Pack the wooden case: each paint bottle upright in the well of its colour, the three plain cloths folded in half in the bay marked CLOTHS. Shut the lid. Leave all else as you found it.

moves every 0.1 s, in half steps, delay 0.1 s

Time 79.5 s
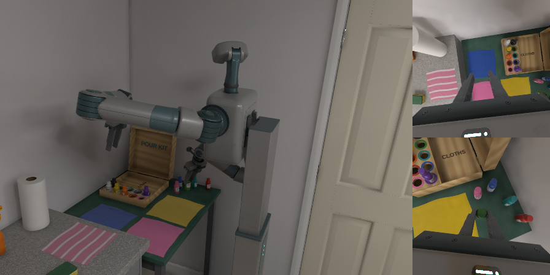C519 R482741724472591532575500566030e578705673 L392662648476597510537500593042e400584558

R367458477499476501500e367526543
R365460481499476501500e365520540
R365464487500478503500e365512540
R363470494501478501500e366506542
R362478502501480501500e370498544
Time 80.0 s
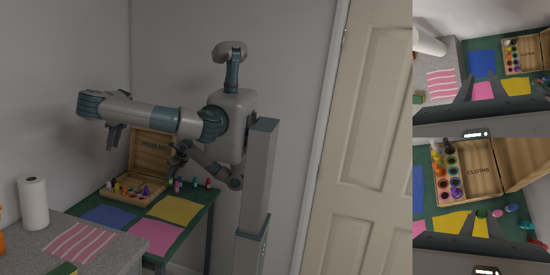C519 R455734720467591527564501576030e553711680 L392662648476597510537500593042e400584558

R361486509501480501500
R363492515500482503500
R363494518500482503500
R363494518499482501500
R363494518499482501500
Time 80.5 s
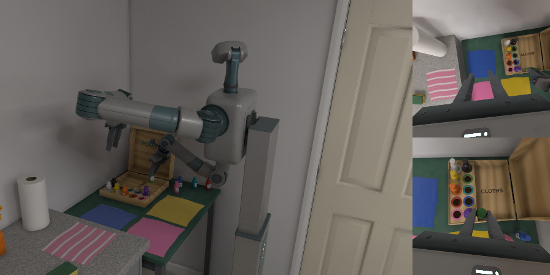C519 R427732722464590523554500584030e528709688 L392662648476597510537500593042e400584558

R363494518500482503500
R363494520500482503500
R363494520500482503500
R367498519500482503500
R384514517500484503500
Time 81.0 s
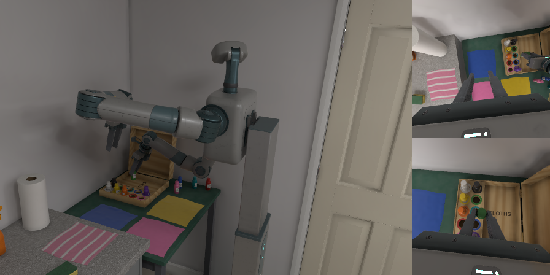C519 R399731726461590518543501590030e506702696 L392662648476597510537500593042e400583558

R410532513500488503500
R444550510500492503500
R474558504
R494556502
R501544501
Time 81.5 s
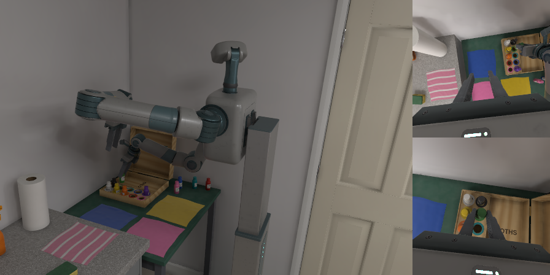C519 R385739728459590515537501593030e494696701 L392662648476597510537500593042e400583558

R503528500
R503514500500500500500
hold
hold
hold
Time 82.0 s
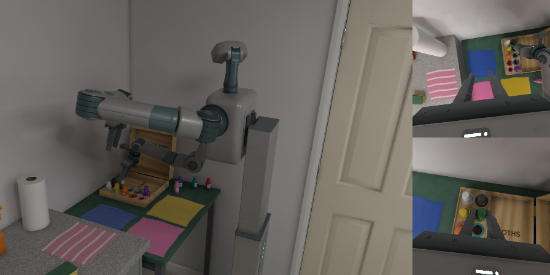C519 R384744728459590515537501593030e495697700 L392662648476597510537500593042e400583558

hold
R504502499
R503508497
R504512496
R503512497
R504512499
R503514500
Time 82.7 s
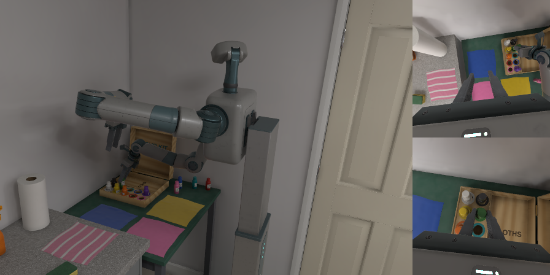C519 R385746727459590515537501593030e495697700 L392662648476597510537500593042e400583558

R503514500
R503514500
R503512500
R503512500
R503512500
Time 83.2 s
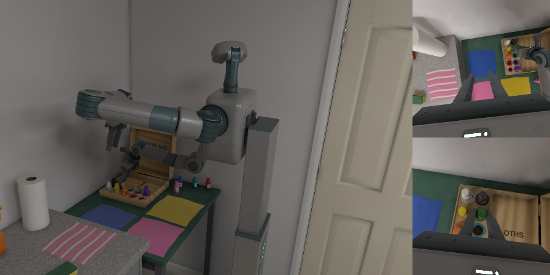C519 R385749727459590515537501593030e496697700 L392662648476597510537500593042e400583558

R503514500
R503514500
R503514500
R501512501
R501512501
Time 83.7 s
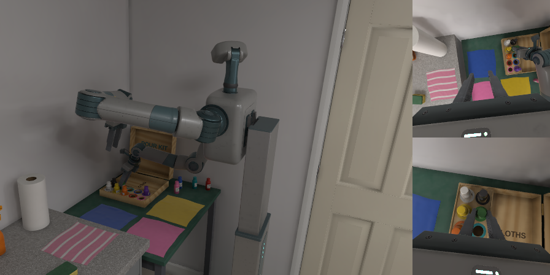C519 R385752727459590515537501593030e496697700 L392662648476597510537500593042e400583558

R501512501
hold
hold
hold
hold
R503500500500500500512
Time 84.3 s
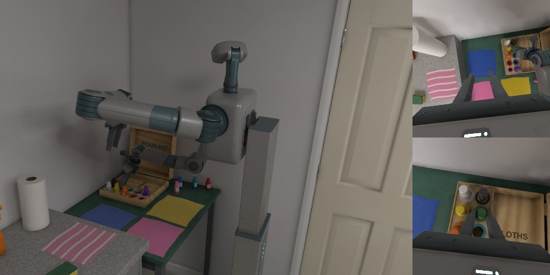C519 R385754727459590515537501593030e496697700 L392662648476597510537500593042e400583558

hold
hold
hold
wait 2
R501478499
R501458499
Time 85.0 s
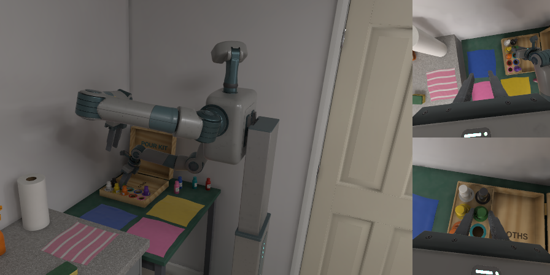C519 R385755727459590515537501593042e496697700 L392662648476597510537500593042e400583558

R503430500
R511416501500502500500
R547426501500512500500
R586446501500522500500
R620472500500530500500
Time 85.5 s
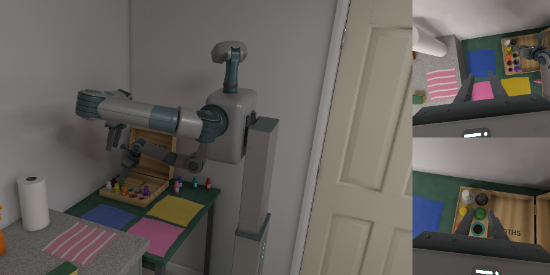C519 R386743727459590516538501593042e496697700 L392662648476597510537500593042e400583558

R639486500499534499500
R647494500500538497500
R649498501500538497500
R649500501501538499500
R647500500501538499500
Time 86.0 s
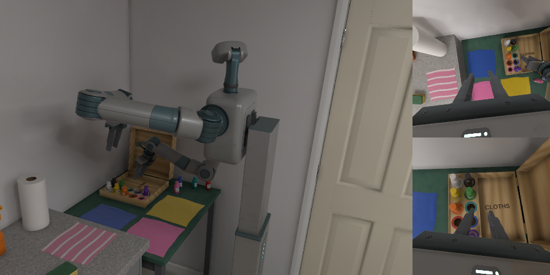C519 R411739728464590524557501582042e514706691 L392662648476597510537500593042e400583558

R649500499500538497500
R650500500500538497500
R650500506499540499500e595512453
R649502514499540499500
R646502528500540497500
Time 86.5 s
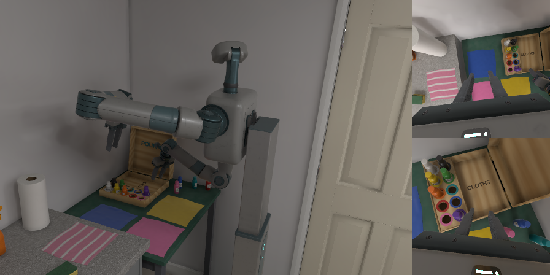C519 R440739728471590532576501565042e534710681 L392662648476597510537500593042e400584558

R641504544501538499500
R634504560501538499500
R629506573501536499500
R624504579500536497500
R623504584500536497500
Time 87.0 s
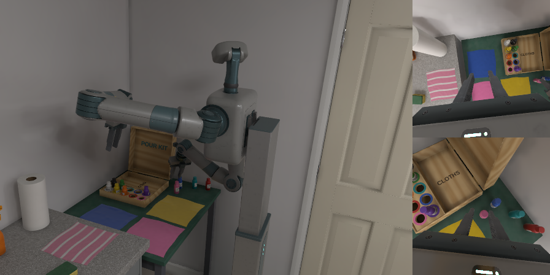C519 R467740737481590538590501543042e550710676 L392662648476597510537500593042e400584558

R621506585500536497500e546498518
R619508582501536499500e546498518
R597528566500528500500
R572550548500522500500
R544566528
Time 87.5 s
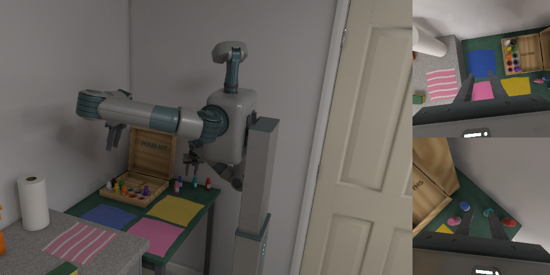C519 R489742753491591541598500520042e560710678 L392662648476597510537500593042e400584558

R522568513
R508560503
R504548499
R501530499
hold
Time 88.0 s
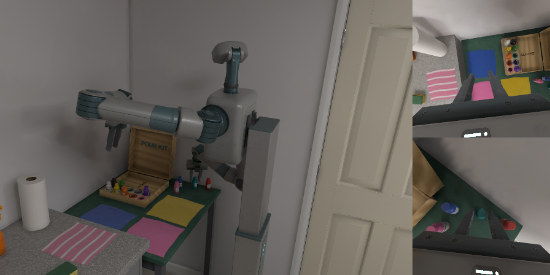C519 R495754757494591542599500515042e564709676 L392662648476597510537500593042e400584558

hold
hold
hold
R503498500500500500496
hold
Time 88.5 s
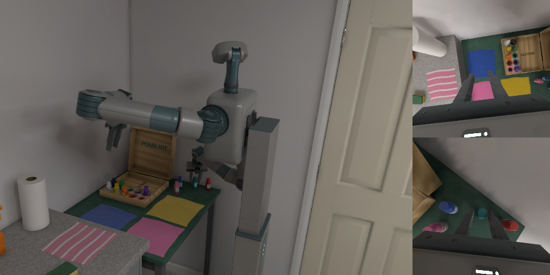C519 R495756756494591542599500515040e564709676 L392662648476597510537500593042e400584558

R503498500500500500496
hold
R500498500500500500496
hold
R500498500500500500496
